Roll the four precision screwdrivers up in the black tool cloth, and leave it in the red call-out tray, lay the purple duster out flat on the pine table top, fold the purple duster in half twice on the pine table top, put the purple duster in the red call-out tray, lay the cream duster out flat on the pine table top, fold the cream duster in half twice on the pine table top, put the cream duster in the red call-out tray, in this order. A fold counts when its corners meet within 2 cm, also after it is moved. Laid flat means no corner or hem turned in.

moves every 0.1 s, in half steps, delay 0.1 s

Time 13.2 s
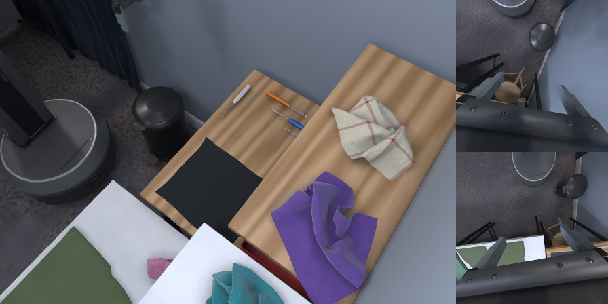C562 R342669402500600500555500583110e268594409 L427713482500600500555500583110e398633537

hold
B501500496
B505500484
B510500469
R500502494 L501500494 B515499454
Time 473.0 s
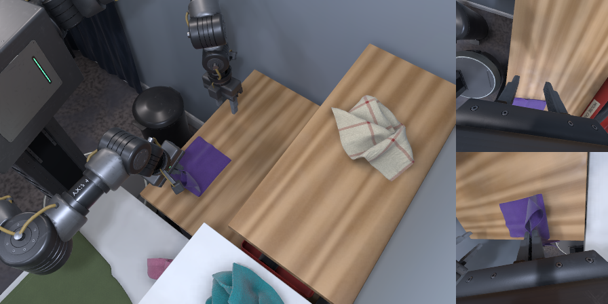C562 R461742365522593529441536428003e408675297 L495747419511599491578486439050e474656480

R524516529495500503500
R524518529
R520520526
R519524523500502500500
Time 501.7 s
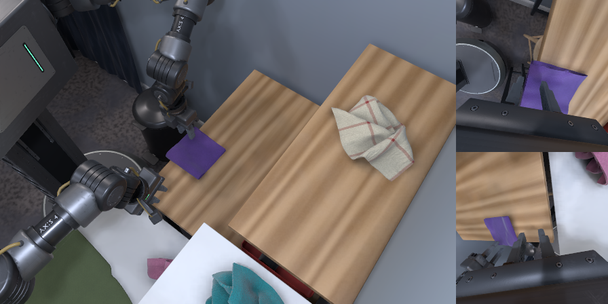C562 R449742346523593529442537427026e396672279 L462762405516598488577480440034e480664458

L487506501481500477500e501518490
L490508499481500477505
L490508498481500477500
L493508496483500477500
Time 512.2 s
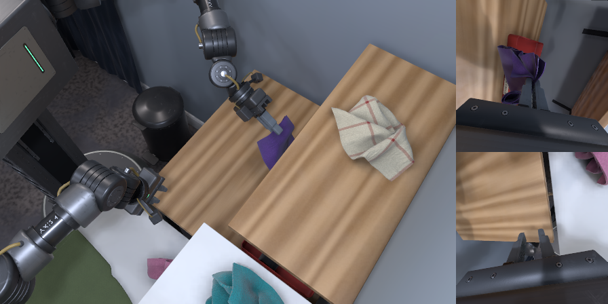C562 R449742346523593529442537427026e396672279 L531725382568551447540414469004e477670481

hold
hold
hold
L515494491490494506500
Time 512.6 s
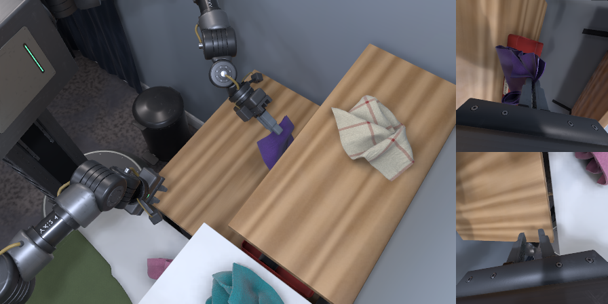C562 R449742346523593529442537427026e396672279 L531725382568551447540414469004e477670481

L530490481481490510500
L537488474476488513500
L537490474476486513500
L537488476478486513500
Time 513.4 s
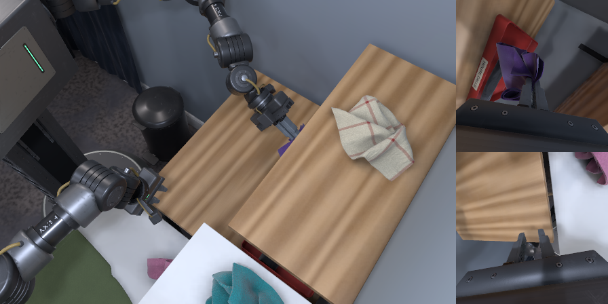C562 R449742346523593529442537427026e396672279 L545721373570546445557418504004e479675472

L537490474479486511500
L540494473482490508500
L541498469482492506500
L543498468484494504500
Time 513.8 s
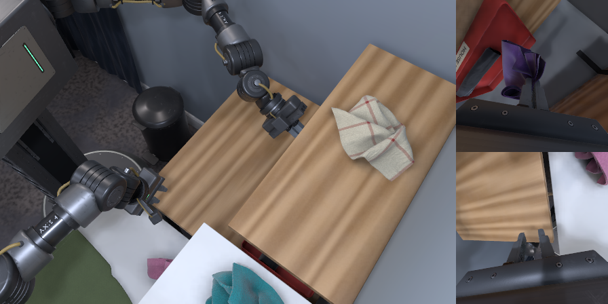C562 R449742346523593529442537427026e396672279 L554720367571543444561424520004e479677464

L544500466485494502500
L544500466485494502500
L542502465485494502500
L544502466486494505500
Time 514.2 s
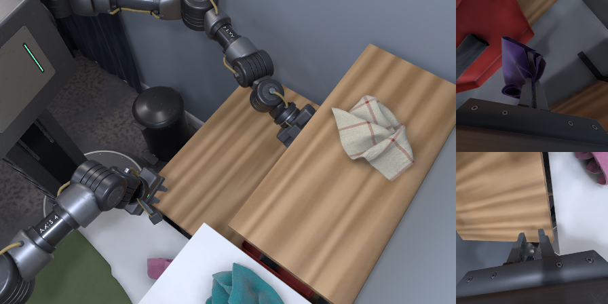C562 R449742346523593529442537427026e396672279 L563720360572539442562428530004e479681453

L544500466486494505500
L544502466486492505500
L539502469487492503500
L524500479
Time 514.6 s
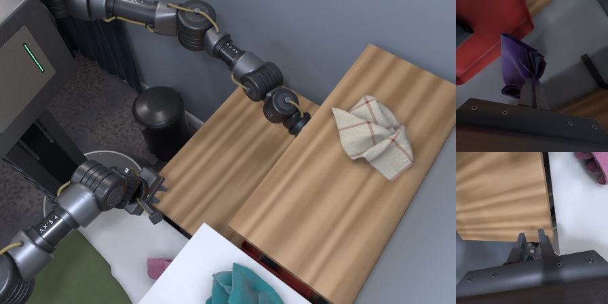C562 R449742346523593529442537427026e396672279 L571720354573536442563433538004e477684441

L508498492496498499500
hold
hold
hold
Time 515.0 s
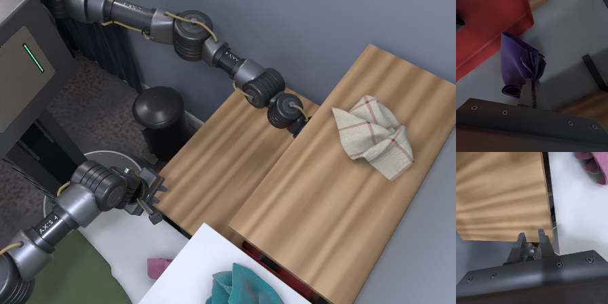C562 R449742346523593529442537427026e396672279 L573720352574534442563434541004e475685434

hold
hold
hold
hold
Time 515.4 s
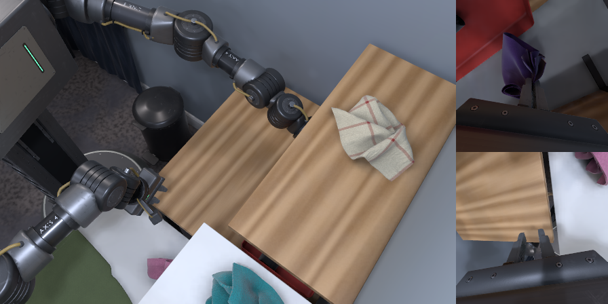C562 R449742346523593529442537427026e396672279 L573720352574534442563433541004e475685434

hold
L500500500
hold
hold
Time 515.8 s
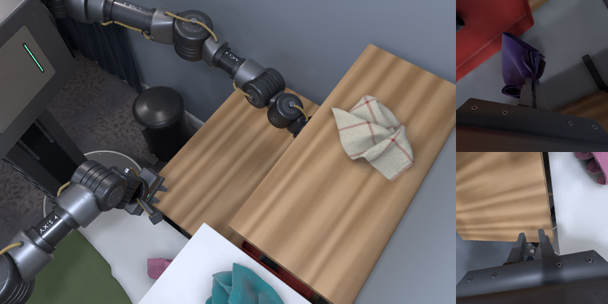C562 R449742346523593529442537427026e396672279 L573720352574534442563433541004e475685434

hold
hold
hold
hold
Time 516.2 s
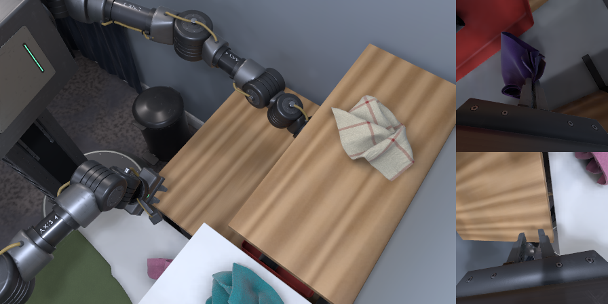C562 R449742346523593529442537427026e396672279 L573720352574534442563433541004e475685433

hold
R500502500 L500500500
R500512500e500510500 L500512500e500506500
R500528502e500528500 L500528500e502524500
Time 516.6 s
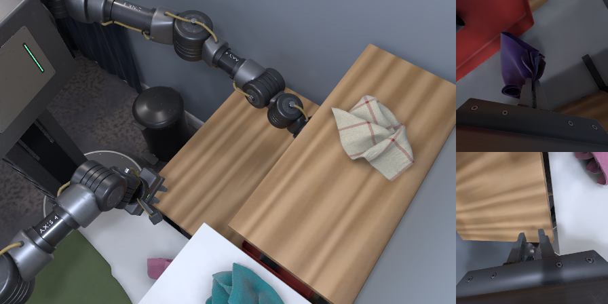C562 R449743346523593529442537427026e396672279 L573721352574534442563433541004e475686433

R500542500e500542500 L500542500e501540502
R500544500e500546500 L500544500e500546502
R500538500e500538500 L500538500e500540500
R500522500e500524500 L500522502e502524499
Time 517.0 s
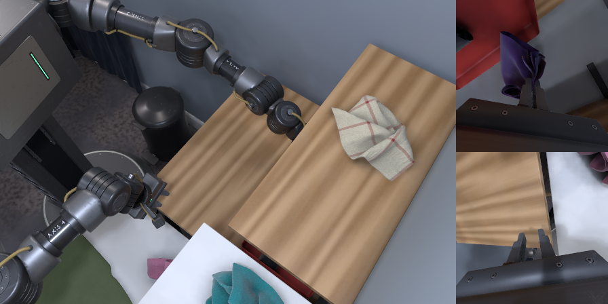C562 R449752346522593529442537427026e396681279 L573730352574534442563434541004e475694433

hold
hold
hold
hold
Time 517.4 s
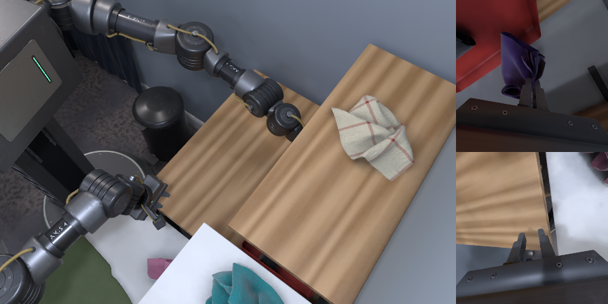C562 R449752346523593529442537427026e396682279 L573731352574534442563433541004e475695434

hold
hold
R498500501
hold
hold
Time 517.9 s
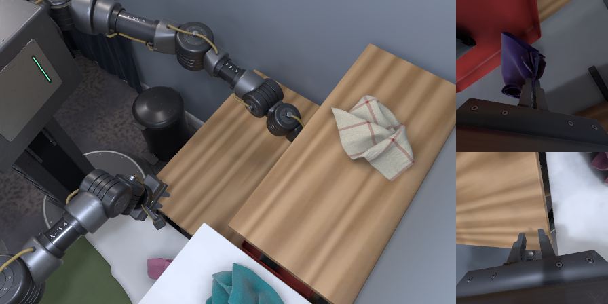C562 R449753346523593529442537427026e396682279 L573731352574534442563433541004e475695434

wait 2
L510500509
L520500519502502499500
L527502525503502497500
L527502525503502497500
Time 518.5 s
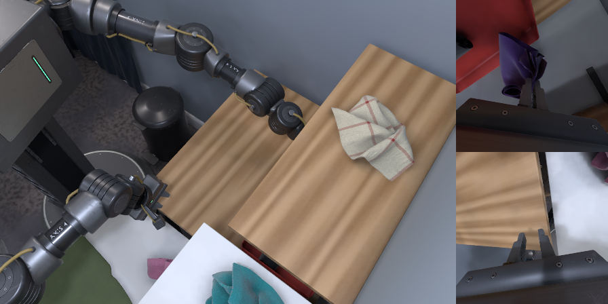C562 R449753346523593529442537427026e396682279 L575731354574534442563433540004e474695433

L523506522505502497500
L519506521
L506510516506502500500
L497514512511502499500
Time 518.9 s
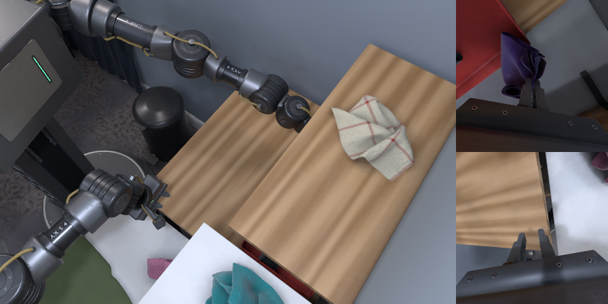C562 R449753346523593529442537427026e396682279 L580732359574535442562431537004e472696426

L491518510513504499500
L485520509512504501500
L483520508512504501500
L482522506512504501500
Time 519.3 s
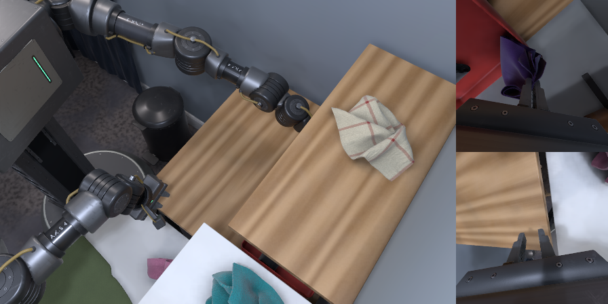C562 R449753346523593529442537427026e396682279 L578736361572540443563428529004e475695433

L480522505512504503500
L478522507514504503500
R500500500 L474522506514506503500
L474522506514506503500
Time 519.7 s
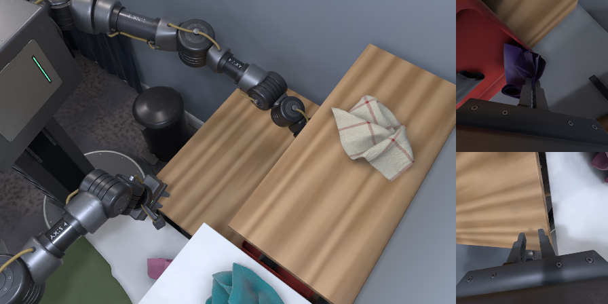C562 R449753346523593529442537427026e396682279 L574740362570545445564427522004e476695437

L474522504515506506500
L476520504513504505500
L485514502510502502500
L493506502
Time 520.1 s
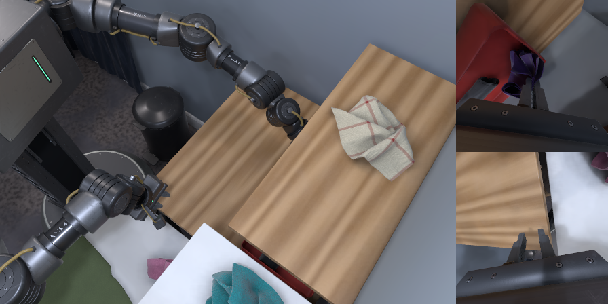C562 R449753346523593529442537427026e396682279 L569745363567552447567427512004e477693440

hold
hold
hold
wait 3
L488496505509504504500
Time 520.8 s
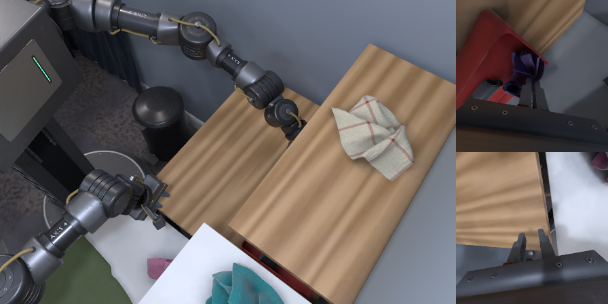C562 R449753346523593529442537427026e396682279 L568745364567553448567427511004e477693441

L476494513516508508500
L471492515522510512500
L471496515522508512500
L472494514522508512500
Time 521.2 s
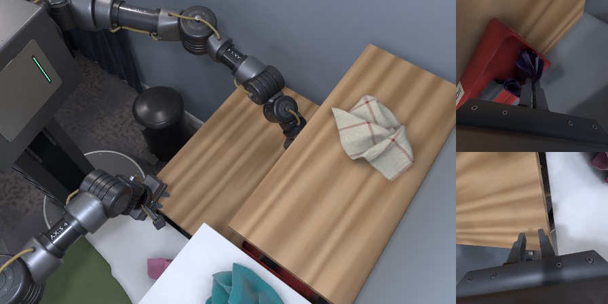C562 R449753346523593529442537427026e396682279 L565745365562561450571429501004e478689442

L474496514522508512500
L474496512522510512500
L477496511522512510500
L477498509522514510500
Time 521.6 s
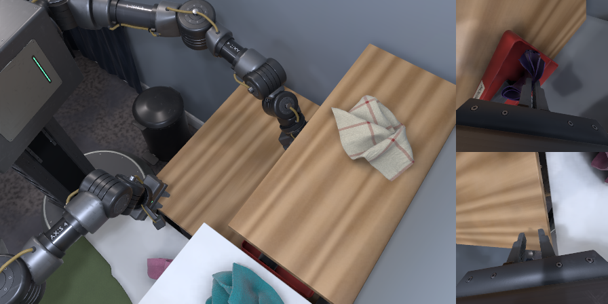C562 R449753346523593529442537427026e396682279 L559744368553574458576437485004e477681439

L480498507520514509500
L480502507520516509500
L480500507520514509500
L480500507520514509500
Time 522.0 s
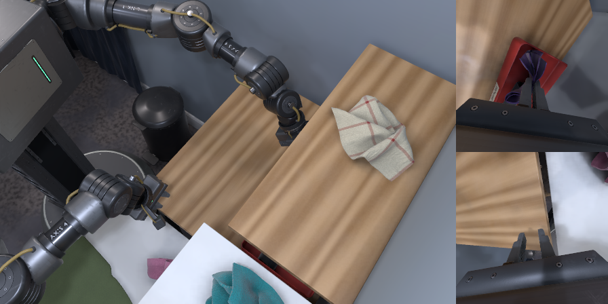C562 R449753346523593529442537427026e396682279 L555744370544583464577445468004e475677431

L480498507520512509500
L486498505513508505500
hold
hold
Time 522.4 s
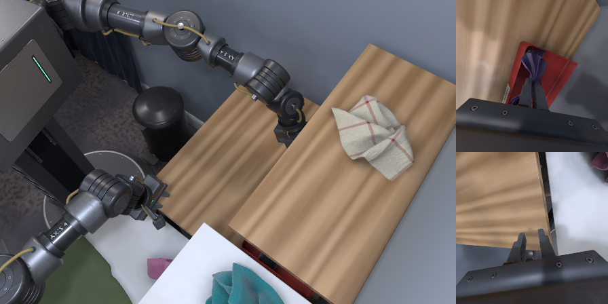C562 R449753346523593529442537427026e396682279 L552743371537588470577453457004e473676424

hold
hold
hold
L505502495500502498500
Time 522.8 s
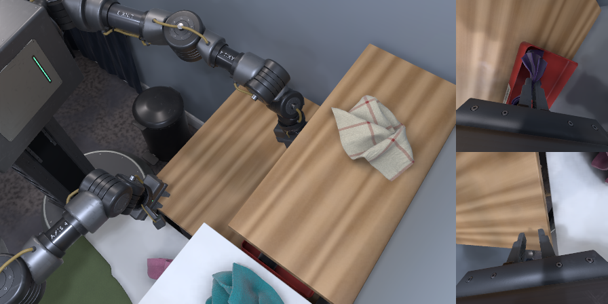C562 R449753346523593529442537427026e396682279 L552744371537588471577453457004e473676424

L512504493499504496500
L516506487498504493500
L516506487498504491500
L514506487498504491500e498512493
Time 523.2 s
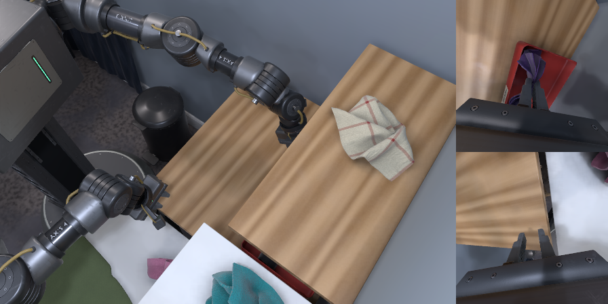C562 R449753346523593529442537427026e396682279 L554744370539587469575451456004e471678421

L515506491498504493500e498512493
L515508489498504493500e496514491
L513508489498504493500e497516489
L511508490498504493500e494518490
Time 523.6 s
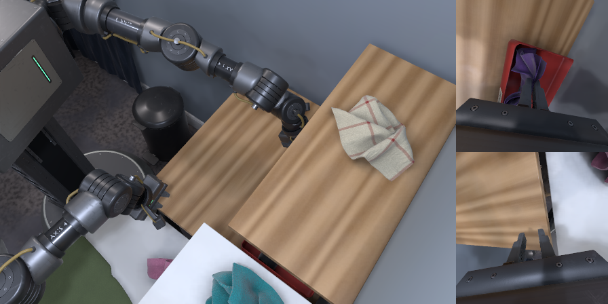C562 R449753346523593529442537427026e396682279 L557746367543584467571446454004e470682418

L510510494498504493500e494520492
L507514496499504496500e499516496
L505514495499504496500e499514498
L505512495499504496500e499514498
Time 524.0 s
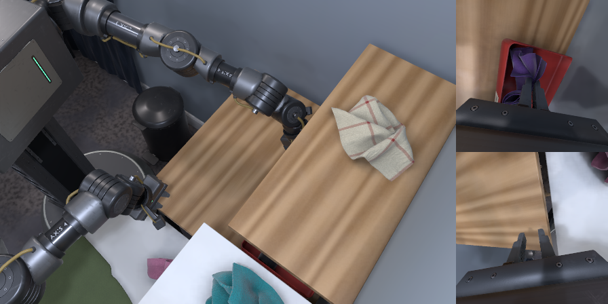C562 R449753346523593529442537427026e396682279 L558748366545582465568443454004e470684417

L505512495500502494500e497514497
L505514495500502494500e498514500
L506512493499504496500e500512500
L505514495499504496500e501512504
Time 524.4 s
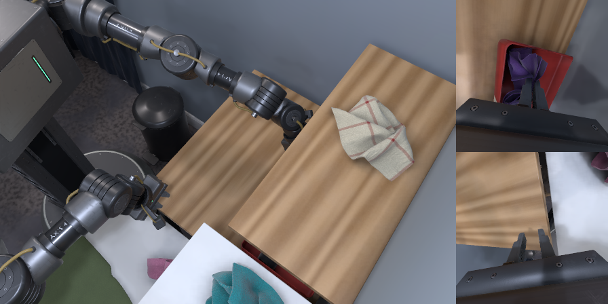C562 R449753346523593529442537427026e396682279 L560751365547580463565440452004e469687417

L503512495499504496500e501510504
L503508497e500508502
Le502502500
hold
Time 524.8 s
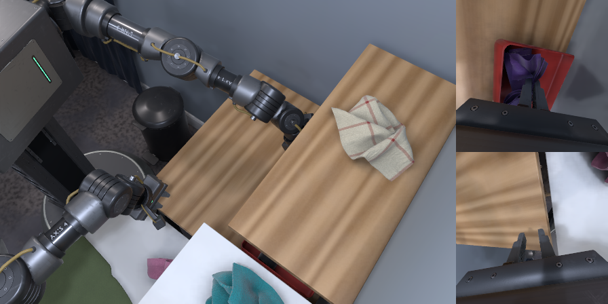C562 R449753346522593529442537427026e396682279 L561753364548579462562439451004e469689417

hold
hold
L497478505502500500500
L492454508
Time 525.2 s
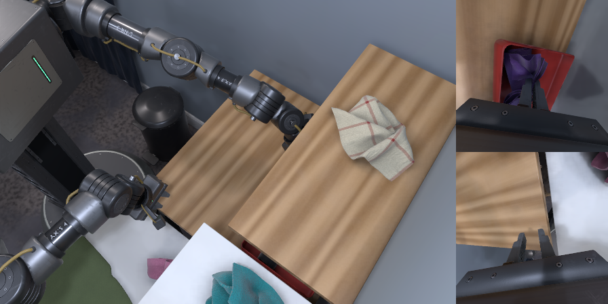C562 R449753346523593529442537427026e396682279 L560753364548579462562439451004e470688418

L489438510501500502500
L489440510501500502500
L497446503497500497500
L503450497492500490500
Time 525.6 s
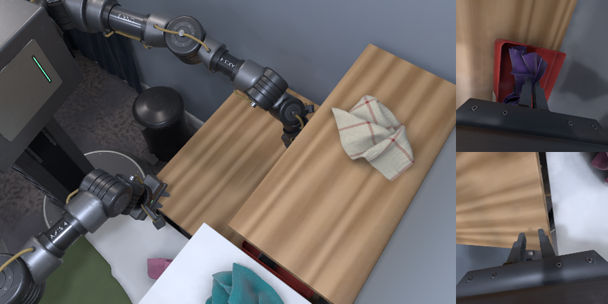C562 R449753346523593529442537427026e396682279 L559742366548580463563439451004e474676427

L505452495489500487500
L508452494487500484500
L512456493487500484500e510482533
L516462487489500485500e503486521
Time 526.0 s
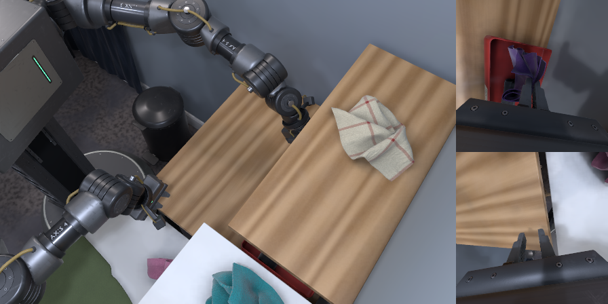C562 R449753346523593529442537427026e396682279 L560732365555572457556430456004e477672437

L521474483486500482500
L528486478483500477500
L533496475481500477500
L536496472480500474500
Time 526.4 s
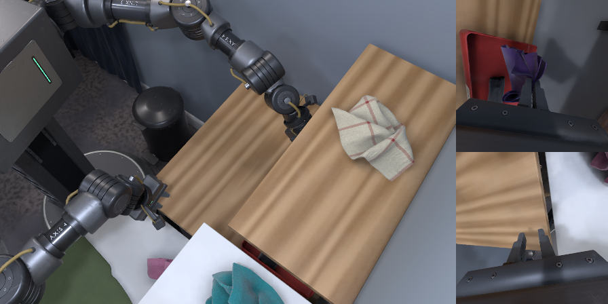C562 R449753346523593529442537427026e396682279 L565727361564559451546419463004e477675439

L536498470480500474500
L536498470480500474500
L534500473480500474500
L530504479481500477500
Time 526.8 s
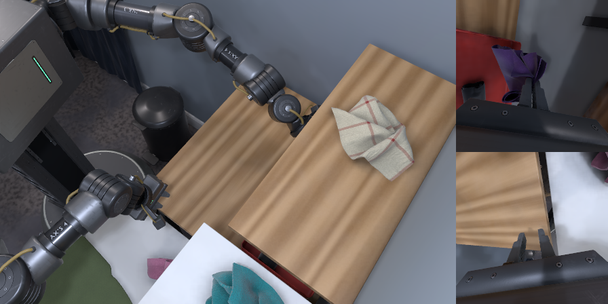C562 R449753346523593529442537427026e396682279 L572727356571543445534410474004e477683436

L522514485487500484500
L513520489494500492500
L505524495497500495500
L500526500
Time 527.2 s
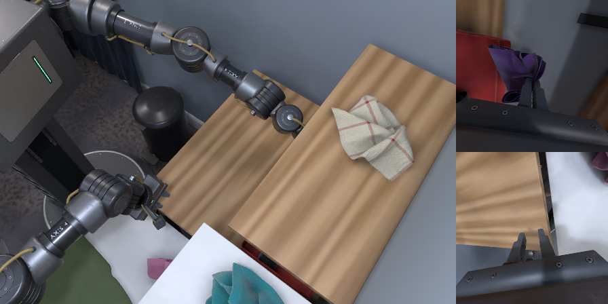C562 R449753346523593529442537427026e396682279 L577730352575529441523404482004e472696426

L497528503505500505500
L494530507511500515500
L490526508516500518500
L487526509516500518500
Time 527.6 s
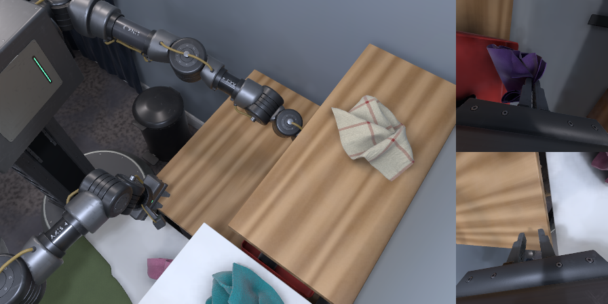C562 R449753346522593529442537427026e396682279 L576736353574536442528407478004e471696423

L487524509514500518500
L487522511511500515500
L485518511511500513500
L484516515511500513500
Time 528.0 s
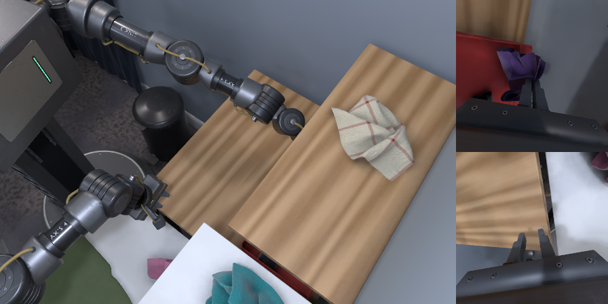C562 R449753346523593529442537427026e396682279 L573741355569549446538413470004e471694422

L483516512511500513500
L483516512511500513500
L481516512511500515500
L478516513511500515500
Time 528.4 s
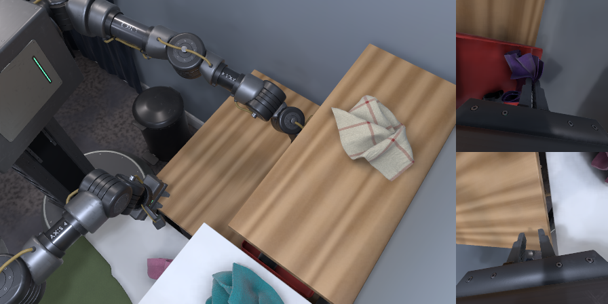C562 R449753346523593529442537427026e396682279 L570744357564559450546419463004e471691422

L478516515511500515500
L477514517513500516500
L479514517513500516500
L478514515513500516500
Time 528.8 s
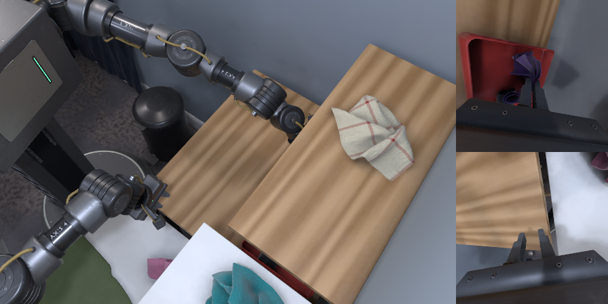C562 R449753346522593529442537427026e396682279 L566747360557569455554427458004e471689420

L476516514513500516500
L478512513511500513500
L487506509
L495502505503500503500
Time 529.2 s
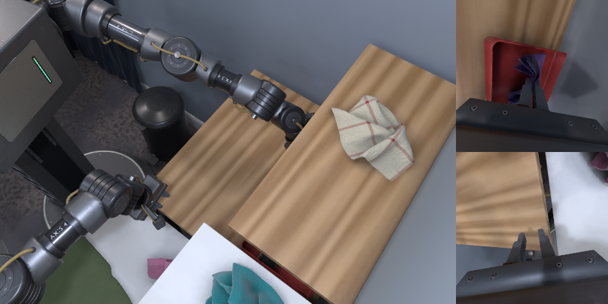C562 R449753346523593529442537427026e396682279 L562750363550577461561436452004e469689416

hold
hold
hold
hold
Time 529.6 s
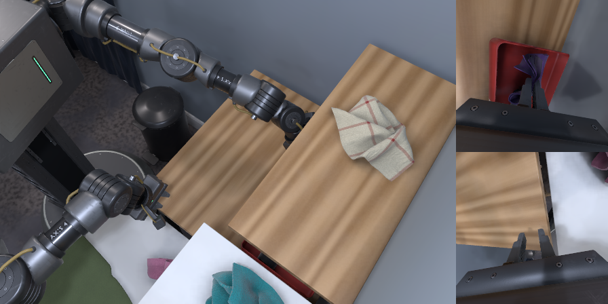C562 R449753346523593529442537427026e396682279 L561750363550578461561437452004e469689416

hold
L495500503503500505500
L490498506504498507500
L488496507506498510500
L487498509508500510500
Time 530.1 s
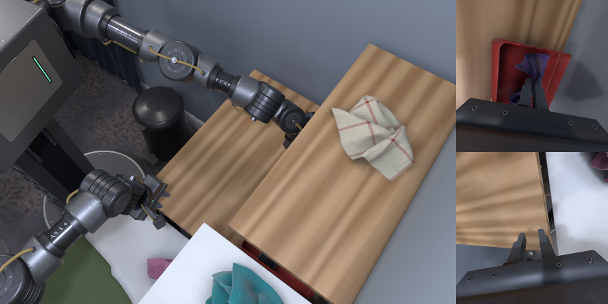C562 R449753346523593529442537427026e396682279 L560750364548580463563440451004e468688415

L489498510508500510500
L490498508506500510500
hold
hold
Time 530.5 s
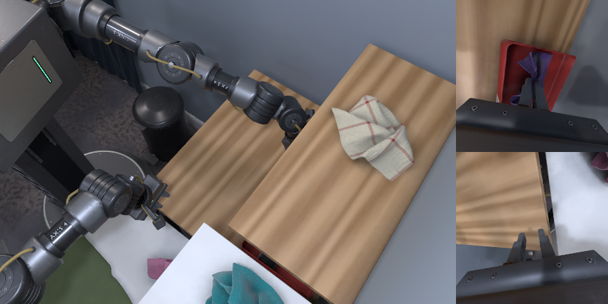C562 R449753346523593529442537427026e396682279 L558750365542584467567446449004e468688414

hold
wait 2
L500500502
hold
L500498502
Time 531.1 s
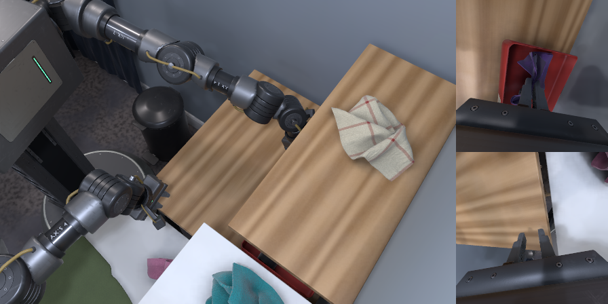C562 R449753346523593529442537427026e396682279 L558750366542585467567447448004e468688414

hold
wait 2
L498504500
L496510499502500500500e502494507
L494514499e503496505
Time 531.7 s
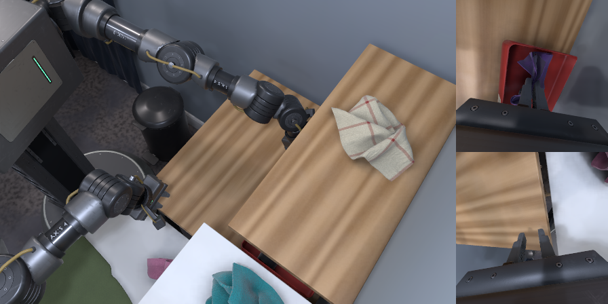C562 R449753346523593529442537427026e396682279 L558750366542585467567447448004e468688415

L496512499e500504498
L497512497
L497510495500502498500
L495512497
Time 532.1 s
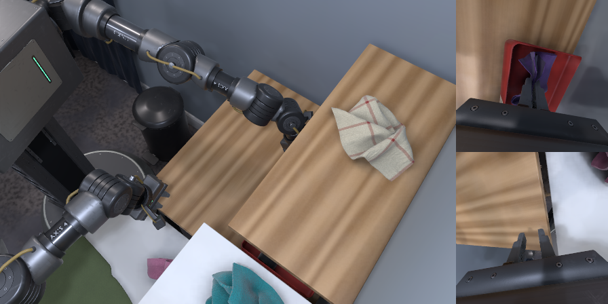C562 R449753346523593529442537427026e396682279 L557753365541585468567447448004e468689414

L497510497
L497510497
L497510495
L497510495498500500500
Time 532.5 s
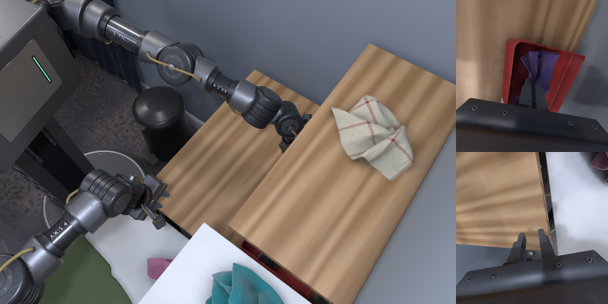C562 R449753346523593529442537427026e396682279 L557755364542585468566447447004e467690414

L497510497
L496510499
L499510498500500498500
hold
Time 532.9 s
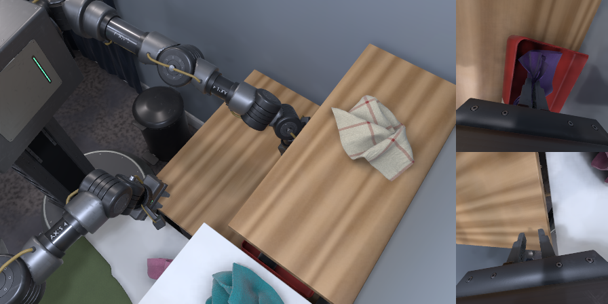C562 R449753346523593529442537427026e396682279 L556757364542584467566446448004e467691414

hold
hold
hold
L494498507502500507500
